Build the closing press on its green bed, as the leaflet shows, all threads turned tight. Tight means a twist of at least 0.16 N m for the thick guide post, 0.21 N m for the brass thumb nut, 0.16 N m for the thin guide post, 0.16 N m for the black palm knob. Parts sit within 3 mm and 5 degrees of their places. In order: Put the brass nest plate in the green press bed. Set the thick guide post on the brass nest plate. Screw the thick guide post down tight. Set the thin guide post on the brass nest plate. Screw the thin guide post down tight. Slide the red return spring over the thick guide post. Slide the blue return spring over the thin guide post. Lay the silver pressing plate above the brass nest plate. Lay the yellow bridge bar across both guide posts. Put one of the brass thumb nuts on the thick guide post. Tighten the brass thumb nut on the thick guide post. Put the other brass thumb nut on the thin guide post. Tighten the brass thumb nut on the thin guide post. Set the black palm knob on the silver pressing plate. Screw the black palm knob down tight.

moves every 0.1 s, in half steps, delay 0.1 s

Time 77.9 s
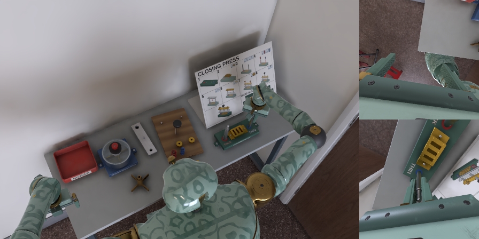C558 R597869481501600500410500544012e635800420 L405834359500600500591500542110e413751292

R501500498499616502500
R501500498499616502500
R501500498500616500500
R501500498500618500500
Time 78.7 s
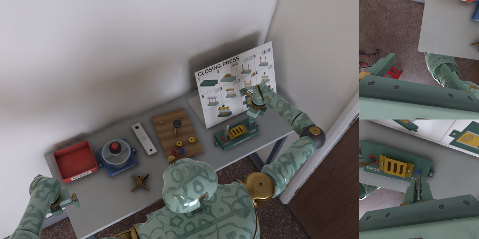C558 R597870481501600500562500579012e635803420 L405834359500600500591500542110e413751292

R503498499500562500500
R503498499500520500500
hold
hold
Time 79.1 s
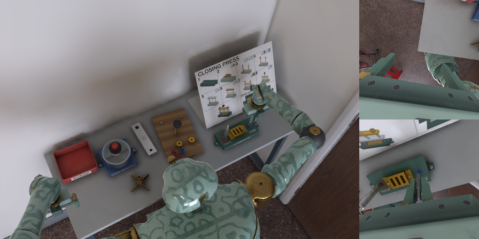C558 R597870481501600499592500539012e635802420 L405834359500600500591500542110e413750292

R503498499500500500512
hold
hold
hold
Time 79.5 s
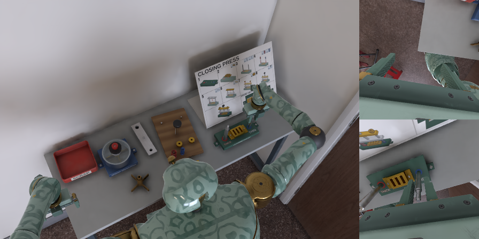C558 R597870480501600499592500538024e635802420 L405834359500600501591500542110e413750292

R497500501500488500500
R497500501500448500500
R500500500502410501500
R501498498502394501500
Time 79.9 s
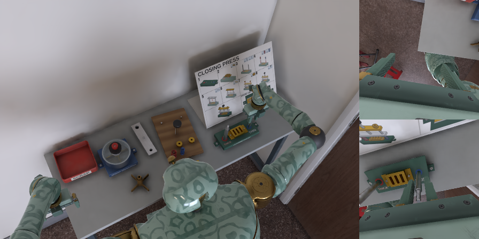C558 R597870481501600499584500554024e635802420 L405834359500600500591500542110e413750292

R501498498500392500500
R500498500500392500500
R500500500500392500500e499492502
R500500500500392500500
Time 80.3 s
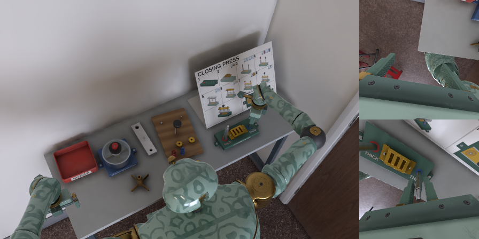C558 R597869481500600500519500598024e635802420 L405834359500600500591500542110e413750292

R498498499500392500500
R501498498500392500500
R500498500502392501500
R500500500502392501500
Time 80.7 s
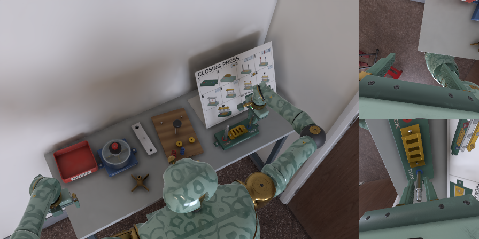C558 R597870481501600499440501580024e635801420 L405834359500600500591500542110e413751292

R501500498500390500500
R501498498500390500500e499490502
R500498500500392500500
R500498500500392500500
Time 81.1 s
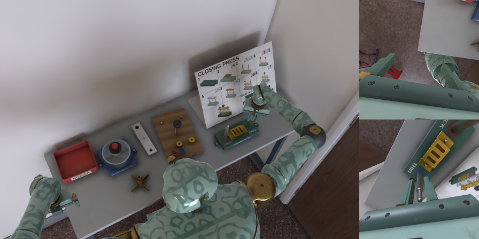C558 R597869481500600500400500499024e635800420 L405834359500600500591500542110e413751292

R501500498500392500500
R500500500502392501500
R500500500502392501500
R501500498500392500500
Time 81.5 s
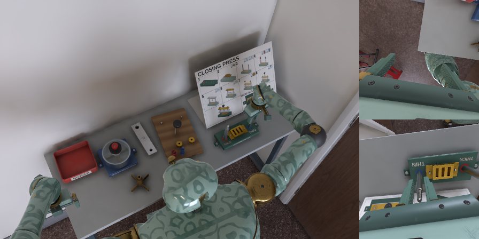C558 R597870481500600500426500433024e635800420 L405834359500600500591500542110e413751292

R501500498500392500500
R500498500500392500500e499492502
R500498500500392500500
R500498500500392500500
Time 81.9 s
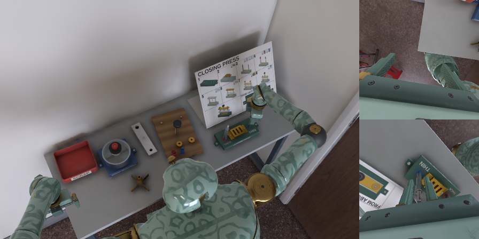C558 R597870481500600500509500400024e635799421 L405834359500600500591500542110e413751292

R500500500500392500500
R500500500500392500500
R501498498500392500500
R501498498500392500500e500492500
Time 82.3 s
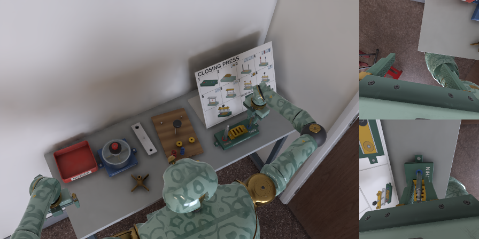C558 R597870481500600500573499431024e635799421 L405834359500600501591500542110e413751292

R501500498500402500500
R500498500500442500500
R500500500500482500500
hold
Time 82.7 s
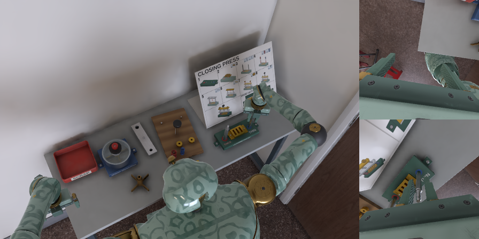C558 R597869481500600500600500492024e635798421 L405834359500600501591500542110e413751292

hold
R501498498500500500476
hold
hold
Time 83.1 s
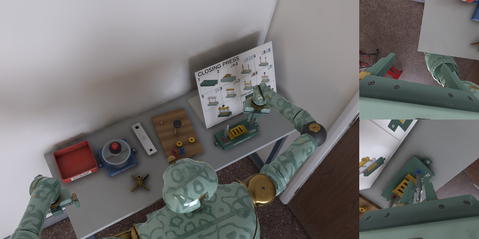C558 R597870481500600500600500492012e635798421 L405834359500600500591500542110e413751292

hold
R500500500500512500500
R501500498500554500500
R501500498500596500500
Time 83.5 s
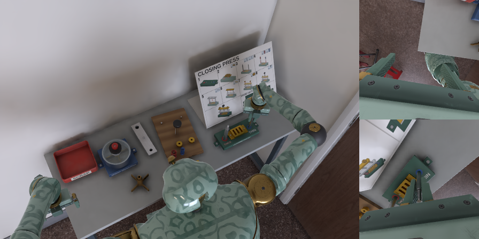C558 R597870481500600500597500474012e635798421 L405834359500600501591500542110e413751292

R503500499500614500500
R503500499500616500500
R503500499500618500500
R501500498500618500500e500498500
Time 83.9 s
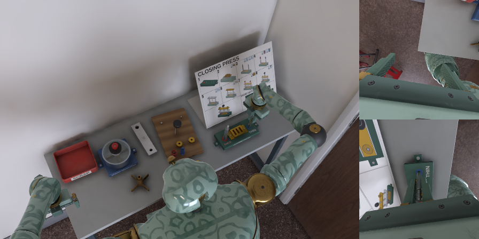C558 R597870481500600500552500414012e635799421 L405834359500600500591500542110e413751292

R501500498500616500500
R501500498500616500500
R501500498500616500500
R501500498500616500500
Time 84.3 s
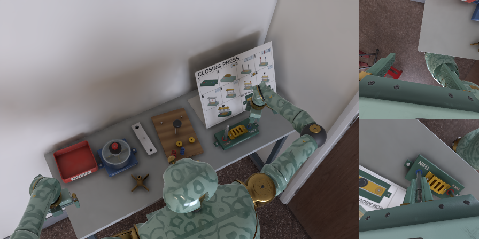C558 R597870481500600500466500406012e635799420 L405834359500600500591500542110e413750292

R501500498500618500500
R501500498500618500500
R501500498500616500500e499498502
R501500498500616500500
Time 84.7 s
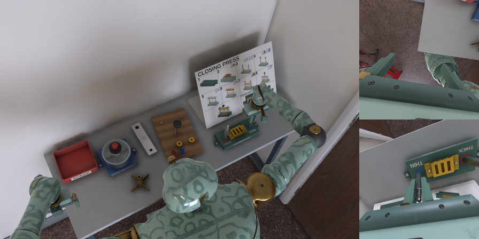C558 R597870481501600500402501479012e635800420 L405834359500600501591500542110e413750292

R501500498500616500500
R501500498500616500500
R501500498500618500500
R501498498500618500500
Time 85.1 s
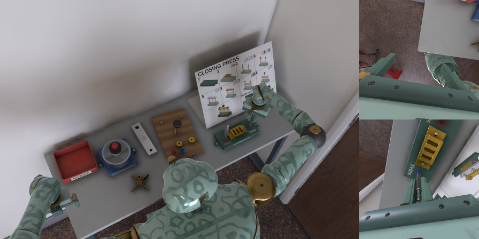C558 R597870481501600500416501554012e635801420 L405834359500600500591500542110e413750292

R501498498500616500500
R501498498500616500500
R501498498500616500500e499496502
R501498498500616500500
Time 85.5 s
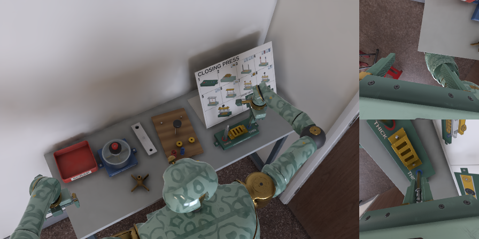C558 R597870481501600500500500600012e635801420 L405834359500600500591500542110e413750292

R500498500500618500500
R501498498500618500500
R501498498500616500500
R503498499500606500500
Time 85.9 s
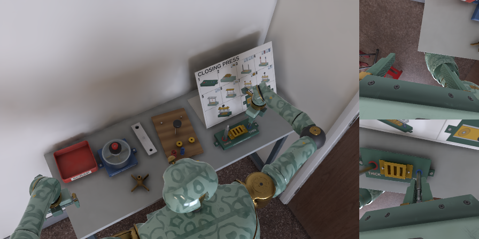C558 R597870481501600500578500563012e635802420 L405834359500600500591500542110e413750292

R503498499500562500500
R501498498500520500500
hold
hold
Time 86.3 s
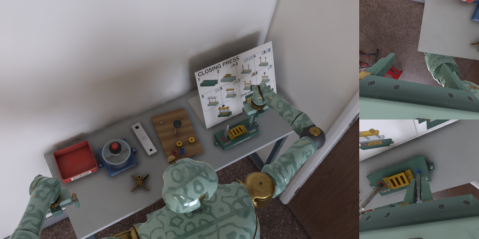C558 R597870481500600500592500539012e635803420 L405834359500600500591500542110e413750292

R501498498500500500512
hold
hold
R500500500500498500500
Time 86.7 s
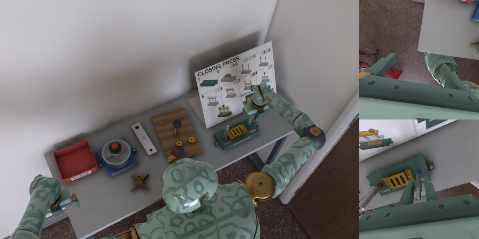C558 R597870480500600500592500538024e635803420 L405834359500600501591500542110e413750292

R500500500500488500500
R500500500500450500500
R500498500500412500500
R500498500500394500500e499492502
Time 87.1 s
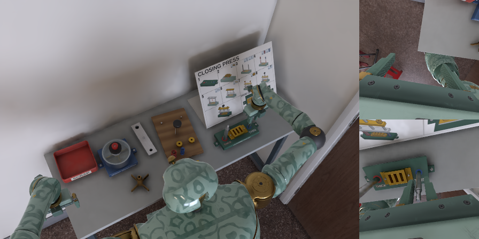C558 R597870481500600500579500561024e635803420 L405834359500600500591500542110e413750292

R500500500500392500500
R498498499500392500500
R499500497500392500500
R501500498502392501500
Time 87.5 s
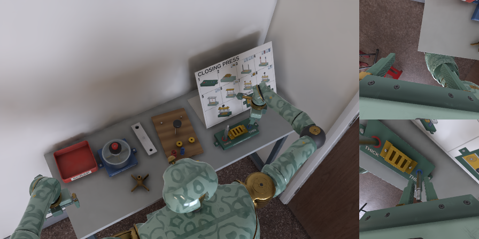C558 R597870481501600499509501600024e635802420 L405834359500600500591500542110e413751292

R502498501502392501500
R500498500500394500500
R500500500500394500500e499490502
R500500500500392500500
